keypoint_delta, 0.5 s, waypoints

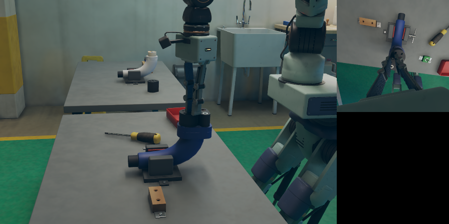R 70 285 948, 0 100 1, -56 -1 83, 15. Base. Camera 476, 1 30 95, 100 -2 0

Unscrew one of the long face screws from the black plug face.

R499500500501500531500501467 B500500500
